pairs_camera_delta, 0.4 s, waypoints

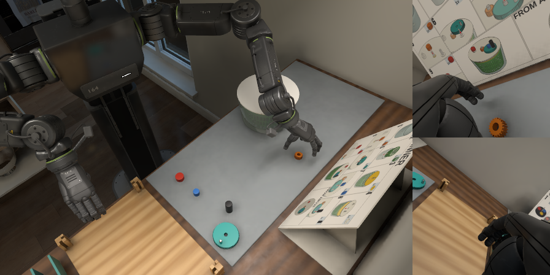R -266 153 702, 10 63 77, 53 62 -58, 59, tips 13 3 105, 18 75 106, 3 75 105, -10 76 102, -24 78 91. L 295 37 913, 10 63 77, -95 -18 27, 74, tips 13 4 105, 20 -82 105, 5 -83 105, -8 -34 55, -18 -33 50. Base. Camera 804, -10 -64 -77

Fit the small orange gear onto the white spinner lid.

R: position x=+0 y=+0 z=+0 grip=+1 thumb thumb_x=+0 thumb_y=+0 thumb_z=+0 index index_x=+0 index_y=+0 index_z=+0 middle middle_x=+0 middle_y=+0 middle_z=+0 ring ring_x=+0 ring_y=+0 ring_z=+0 little little_x=+0 little_y=+0 little_z=+0 | L: position x=+0 y=+3 z=+3 rotation rx=-0.3 ry=-0.5 rz=-0.7 grip=+1 thumb thumb_x=+0 thumb_y=+0 thumb_z=+0 index index_x=+0 index_y=+0 index_z=+0 middle middle_x=+0 middle_y=+0 middle_z=+0 little little_x=+0 little_y=+0 little_z=+0 | base forward=+0 left=+0 turn_left=+0.0
